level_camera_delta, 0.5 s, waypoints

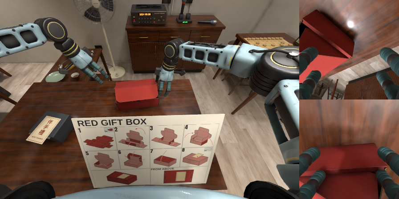R 61 455 424, -16 99 -2, 8 -1 -100, 74, tips 18 -45 131, 19 45 131, -19 47 132, -19 -43 131. L -249 367 422, 28 95 13, -77 14 63, 80, tips 19 48 131, 19 -49 131, -19 -49 131, -19 48 131. Base. Head 0 53. Camera 543, 0 80 60, 100 0 0

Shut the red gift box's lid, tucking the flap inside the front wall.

R502506509501497499501t500500500i500500500m500494500r500498499 L611437521483568521494t500498499i500504500m500504499r500496499 B500500500 E500500
